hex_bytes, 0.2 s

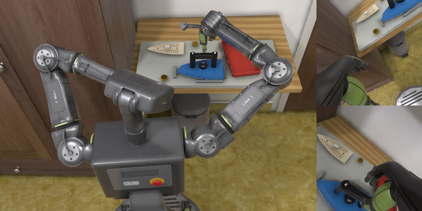R 132 895 1067, -1 100 1, 4 -1 100, 35, tips 15 22 125, 24 72 125, 6 72 126, -10 40 66, -22 39 60. L -127 942 778, 0 99 -12, 4 -12 -99, 96, tips 15 12 123, 21 -106 124, 4 -106 125, -13 -107 122, -28 -104 102. Base. Camera 1074, -5 77 64, 100 7 0

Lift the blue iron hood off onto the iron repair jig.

7F87D986A801800813A4B800800800800800800800800800800800800800800800800800800800800800000800800800800800800800800800800800800800800800800800800
